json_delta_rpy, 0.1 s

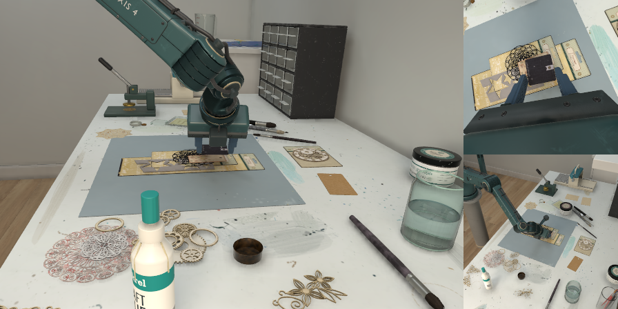R 573 -27 50, 7 65 -76, 99 -12 -1, 55. Camera 459 -712 296, 20 91 -35, 98 -20 4

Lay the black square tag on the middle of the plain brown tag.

{"arm": {"position": {"x": 8.6, "y": -4.5, "z": 0.3}, "rotation": {"roll": -0.4, "pitch": 0.2, "yaw": -4.1}, "grip": 0.49}}
